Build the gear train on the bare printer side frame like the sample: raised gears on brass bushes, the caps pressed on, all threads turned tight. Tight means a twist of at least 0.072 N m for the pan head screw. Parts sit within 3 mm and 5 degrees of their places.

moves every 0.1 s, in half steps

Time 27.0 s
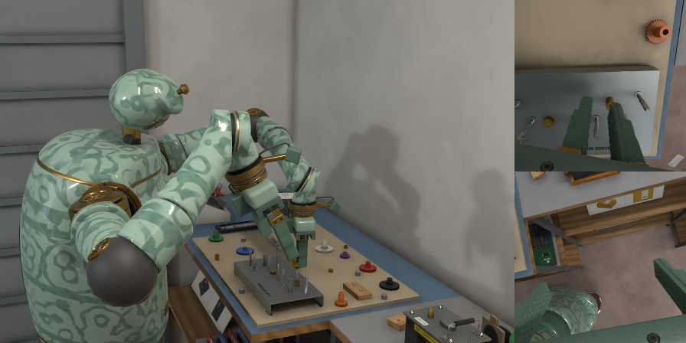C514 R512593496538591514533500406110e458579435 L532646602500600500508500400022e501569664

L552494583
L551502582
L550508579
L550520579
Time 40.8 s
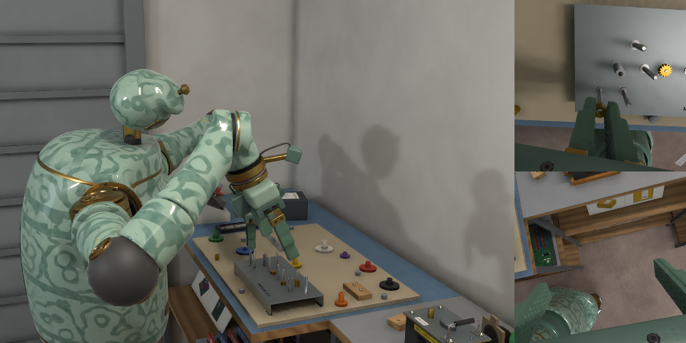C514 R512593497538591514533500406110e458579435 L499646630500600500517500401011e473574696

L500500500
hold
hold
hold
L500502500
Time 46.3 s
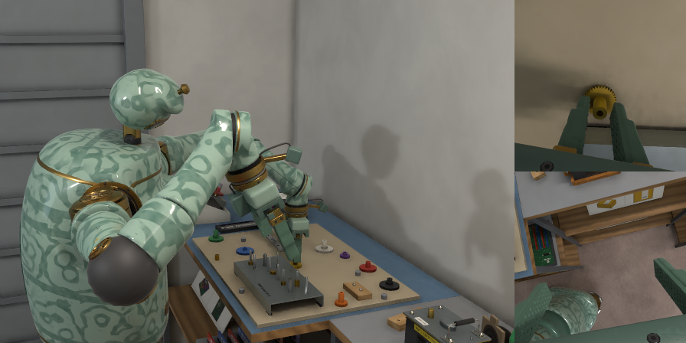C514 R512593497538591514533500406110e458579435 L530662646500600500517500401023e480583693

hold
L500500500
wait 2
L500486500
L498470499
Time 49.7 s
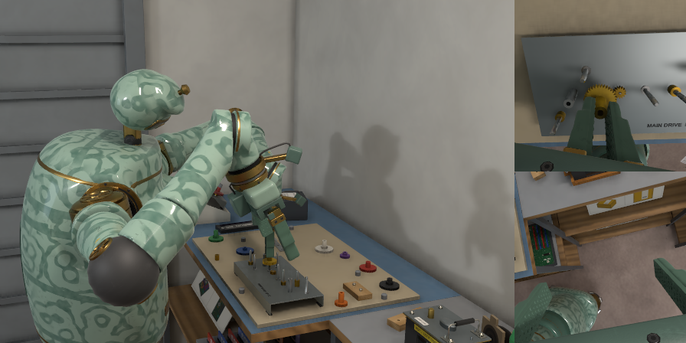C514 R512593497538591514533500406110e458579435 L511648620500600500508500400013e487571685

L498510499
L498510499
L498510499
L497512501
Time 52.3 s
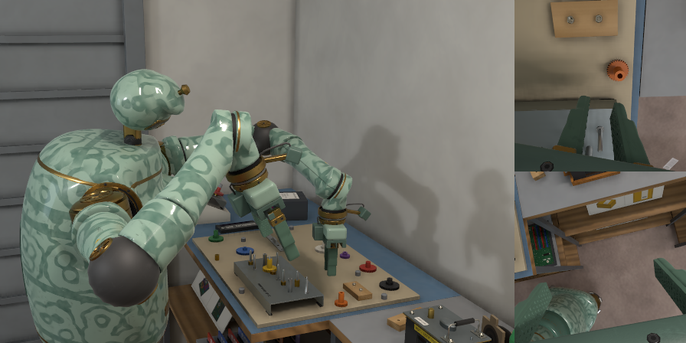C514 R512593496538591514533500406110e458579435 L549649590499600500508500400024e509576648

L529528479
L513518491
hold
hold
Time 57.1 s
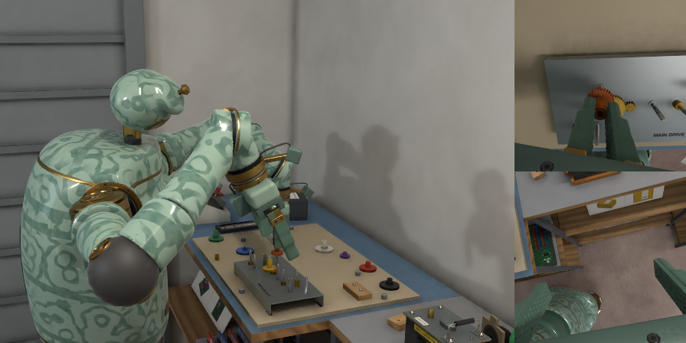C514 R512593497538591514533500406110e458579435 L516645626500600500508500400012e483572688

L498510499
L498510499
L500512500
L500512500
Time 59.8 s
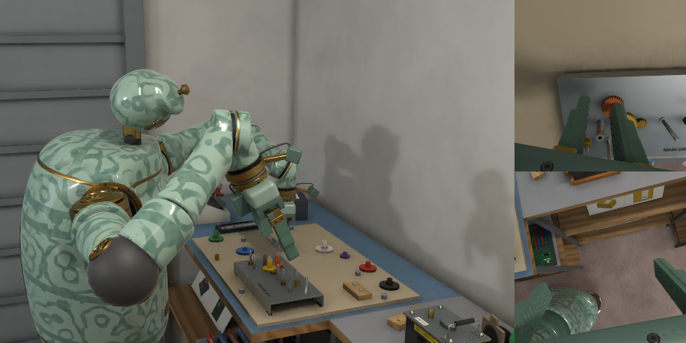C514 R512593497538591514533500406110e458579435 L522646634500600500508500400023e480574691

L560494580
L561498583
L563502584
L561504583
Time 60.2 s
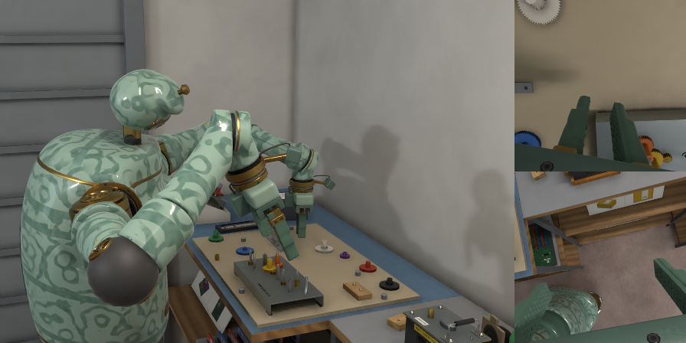C514 R512593497538591514533500406110e458579435 L536645651500600499508499400023e478577694

L562508581
L560514580
L555520573
L547524562
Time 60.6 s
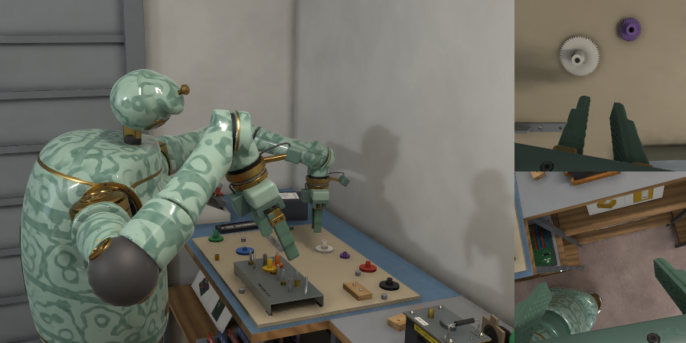C514 R512593497538591514533500406110e458579435 L548648668500600499508499400023e480580692

L534524544
L523522530
L512514513
hold
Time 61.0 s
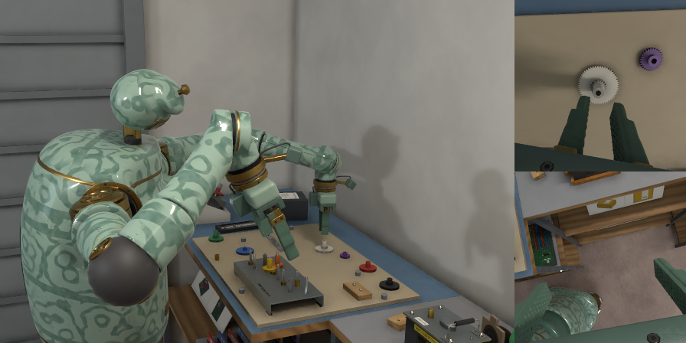C514 R512593497538591514533500406110e458579435 L553652676500600500508500400023e483583690

L500500500
hold
L499502502
L502516505e504498496
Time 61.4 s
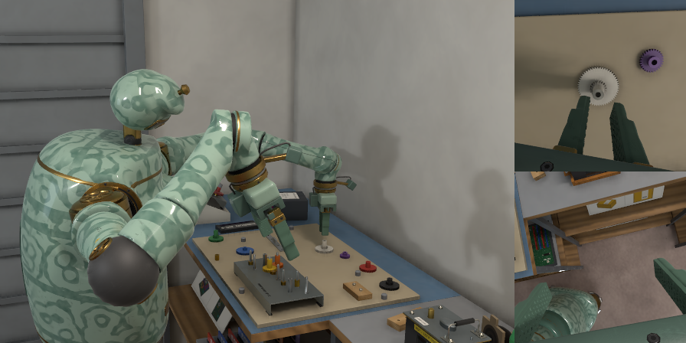C514 R512593497538591514533500406110e458579435 L554653676500600500508500400023e483583690

L504532506e507510495
L503536504e507514495
L501532503
L499520502
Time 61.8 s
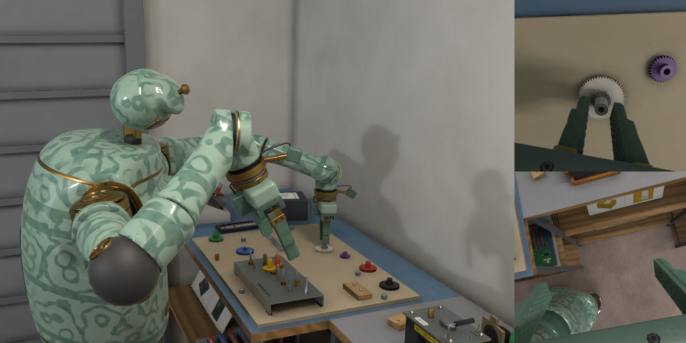C514 R512593497538591514533500406110e458579435 L554660677500600500508500400023e485586689

L498512499
hold
hold
L500500500500500500477
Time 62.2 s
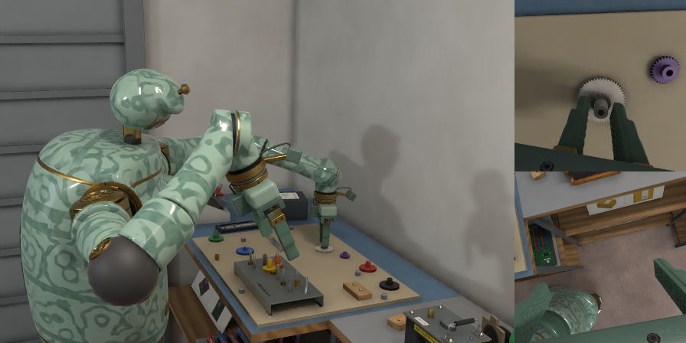C514 R512593497538591514533500406110e458579435 L554662677500600500508500400023e485586689

hold
hold
hold
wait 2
L498486499
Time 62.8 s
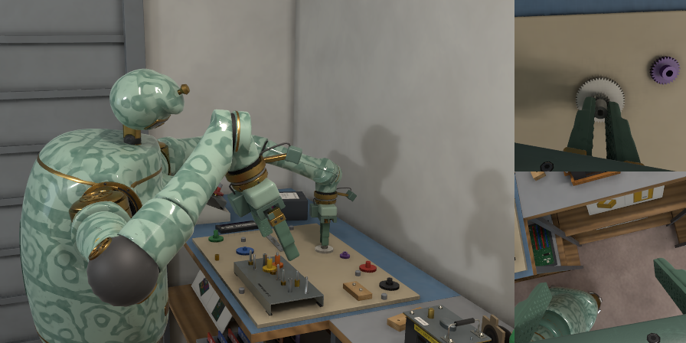C514 R512593497538591514533500406110e458579435 L554661677500600500508500400012e485586688

L498470499
L493456487
L484448474
L473442455500502500500
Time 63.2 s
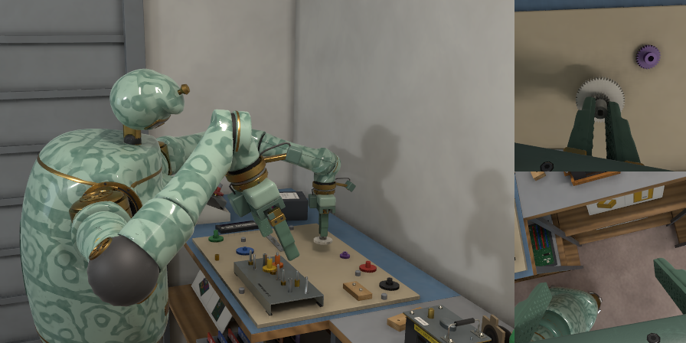C514 R512593497538591514533500406110e458579435 L553653674501600500508500400012e483583690

L463438436
L457446422499504502500
L451456415
L450468412499504502500
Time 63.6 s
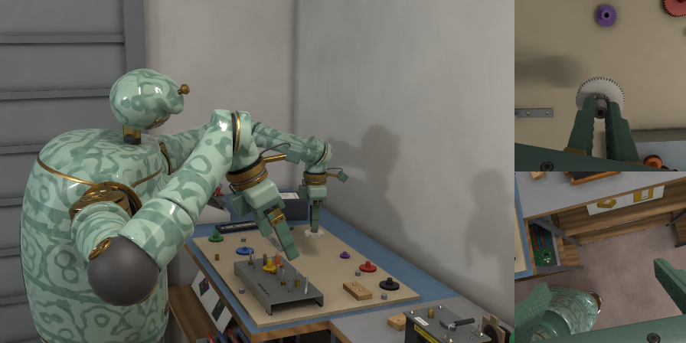C514 R512593497538591514533500406110e458579435 L543641656501600500506500400012e480577692

L449476409
L449482407499502502500e512474486
L449488407499504502500e517472480
L447492406
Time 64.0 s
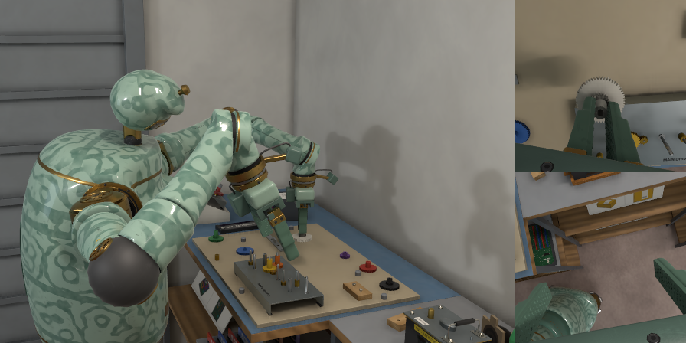C514 R512593497538591514533500406110e458579435 L533638636500600501503501400012e482571689

L447496406
L448500408497504501500
L449504407
L452508413
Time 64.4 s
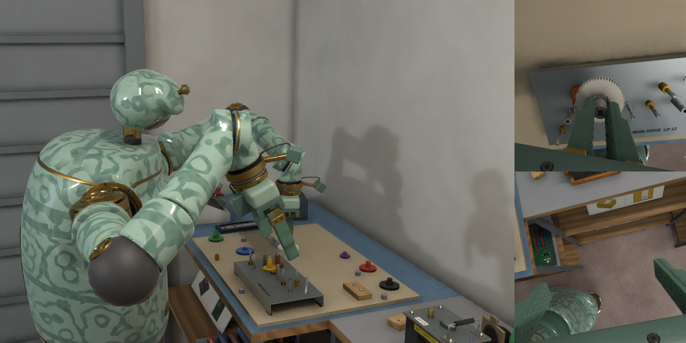C514 R512593497538591514533500406110e458579435 L522638617500600500501500400012e489567681

L459508426500502500500
L468508443
L477508461
L488506480497502501500
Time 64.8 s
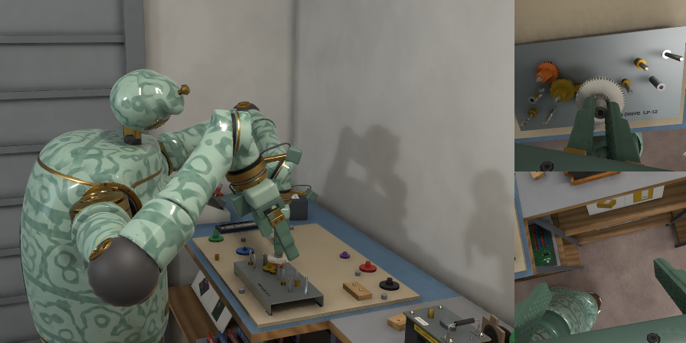C514 R512593496538591514533500406110e458579435 L516640606500600500500500400012e495565673

hold
hold
hold
L500500500
L498504499
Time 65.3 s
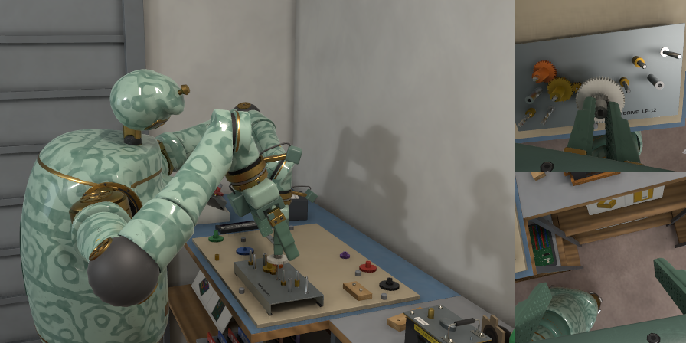C514 R512593497538591514533500406110e458579435 L516640606500600500500500400012e495566673

L498508499
L500510500
L500510500
L497512501
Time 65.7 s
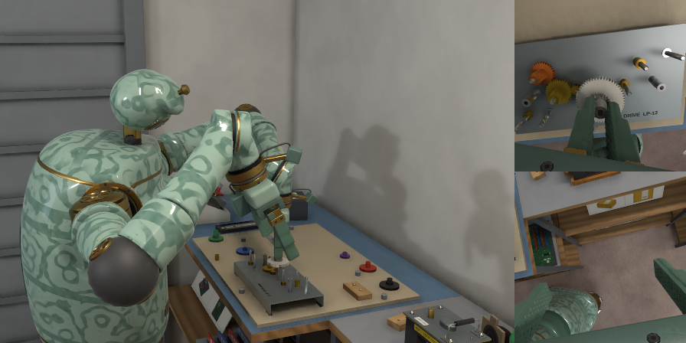C514 R512593497538591514533500406110e458579435 L516643606500600500500500400012e496567673

L497512501
L498510499
L498510499
L498510499
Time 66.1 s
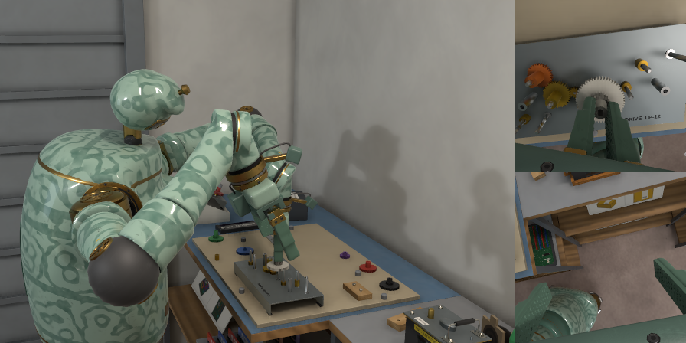C514 R512593497538591514533500406110e458579435 L516645606500600500500500400012e496568672

L497510501
L497510501
L498512499
L498512499
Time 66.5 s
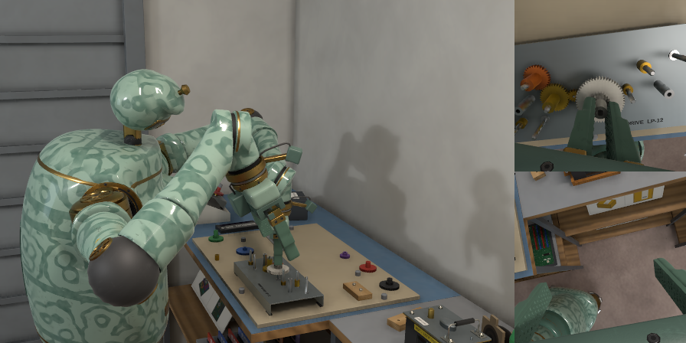C514 R512593497538591514533500406110e458579435 L516648606500600500500500400012e497570672

L498510499
L497510501
L497510501
L498510499
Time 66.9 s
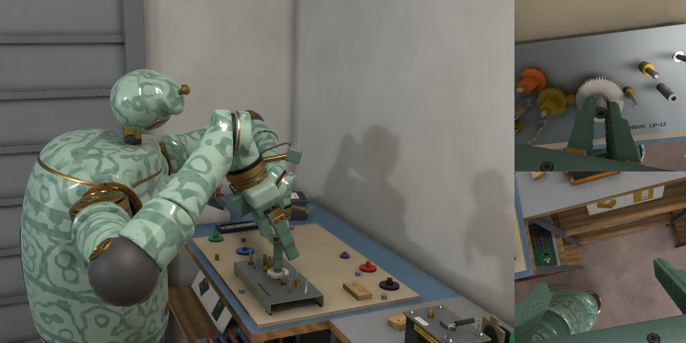C514 R512593497538591514533500406110e458579435 L516650606500600500500500400012e497572672

L498512499
L497510501
L497506501
L498504499500500500510
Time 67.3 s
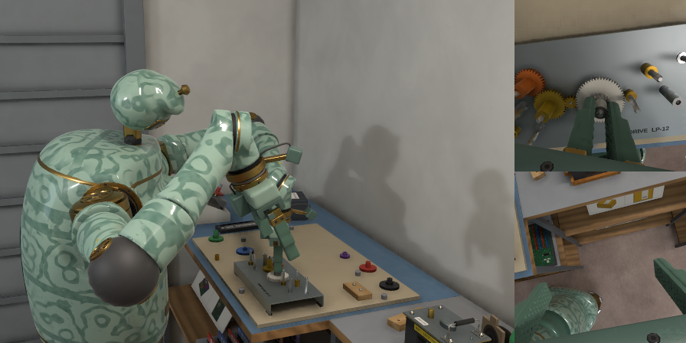C514 R512593496538591514533500406110e458579435 L516652606500600500500500400012e498573672

L498502499500500500507
hold
hold
hold
hold
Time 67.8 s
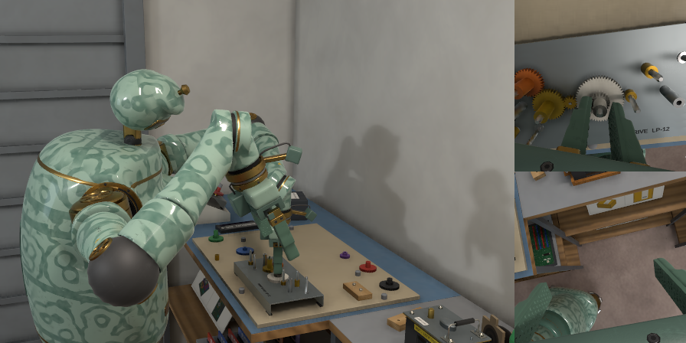C514 R512593497538591514533500406110e458579435 L516653606500600500500500400019e498573672

L499478502
L497460505
L493462523
L486474545500500500504
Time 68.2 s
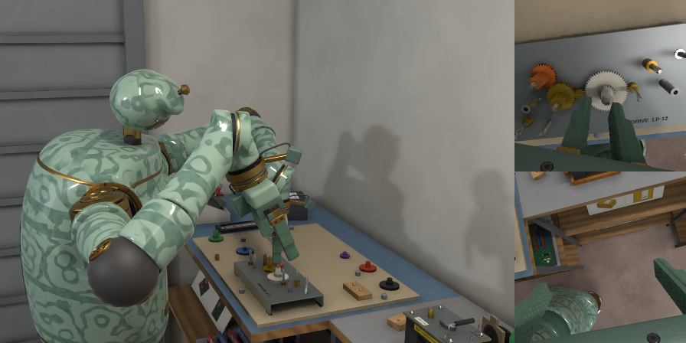C514 R512593496538591514533500406110e458579435 L515647608500600500500500400019e495570674

L477478571
L469480587
L462484593
L459488594502500501500
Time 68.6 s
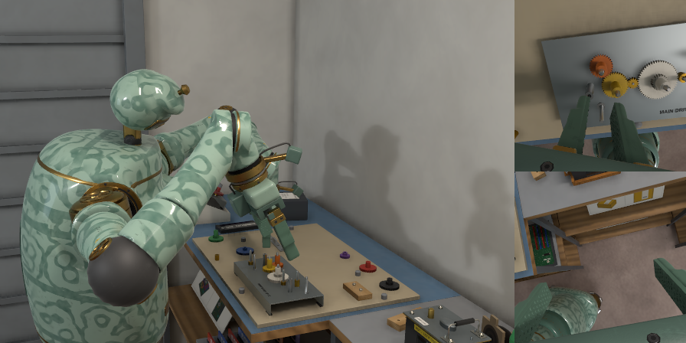C514 R512593497538591514534500406110e458579435 L508642627501600499500499400023e481570690

L457492593
L457494595
L457498595
L457500595
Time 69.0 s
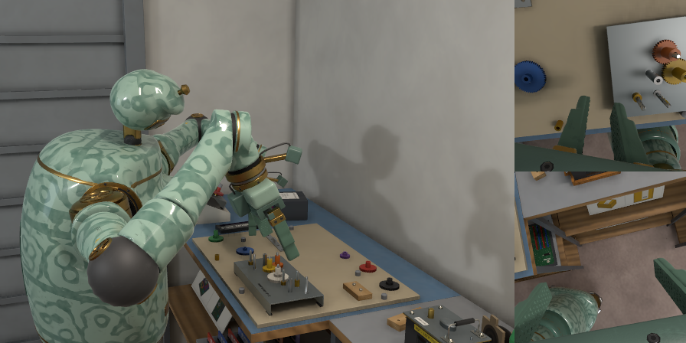C514 R512593497538591514534500406110e458579435 L499641647500600499500499400023e458578704

L455500594
L455502594
L455506594
L453508593e394568493
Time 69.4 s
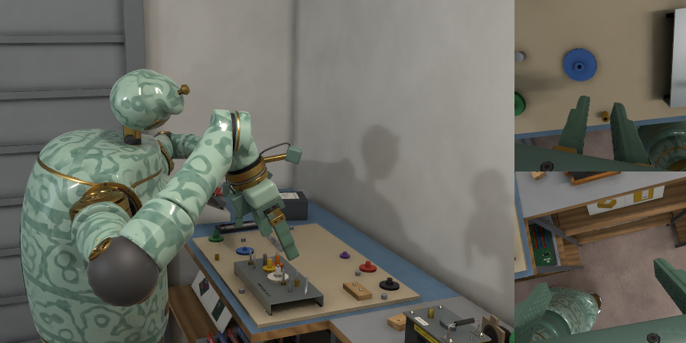C514 R512593497538591514534500406110e458579435 L489642667501600499500499400023e432593708

L453512593e398566484
L454514591e409558476
L451518592e416548471
L451522587e429542468
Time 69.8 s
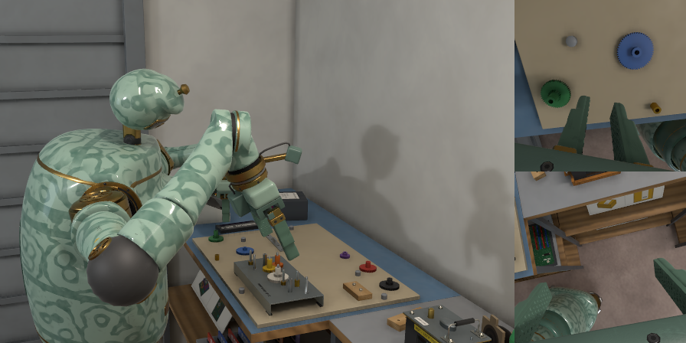C514 R512593497538591514533500406110e458579435 L479645685501600499499499400023e412606703

L454528582e440540467
L459530567e453536469
L468528549e468530475
L477522531e480524481
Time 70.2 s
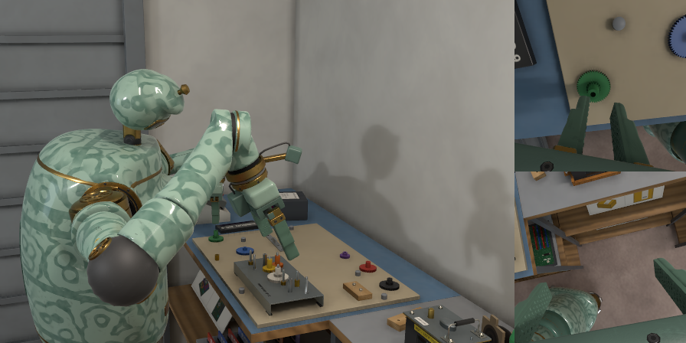C514 R512593497538591514533500406110e458579435 L471651698500600499499499400023e401614696

L489514517e492516489
hold
L499500502
hold
L500502500
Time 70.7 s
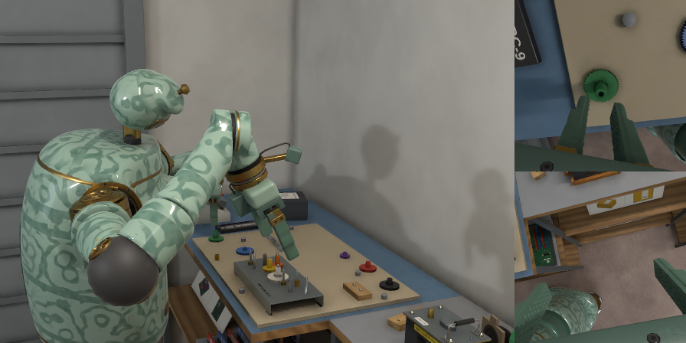C514 R512593497538591514533500406110e458579435 L470653699500600500500500400023e400616695

L504516500
L507530499
L506536501
L503532499
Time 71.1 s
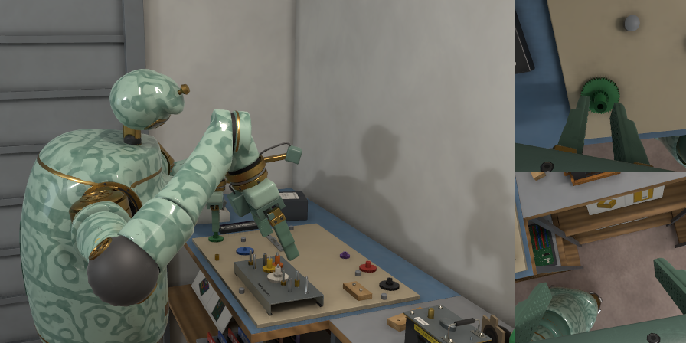C514 R512593497538591514533500406110e458579435 L471659699500600500500500400023e401619694

L500522500
L500512500e498500499
Le496492503
hold
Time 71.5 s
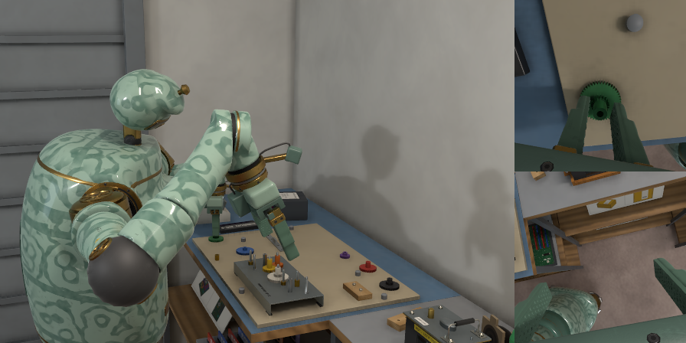C514 R512593497538591514533500406110e458579435 L471661699500600500500500400023e400620693

hold
L498500499500500500476
hold
hold
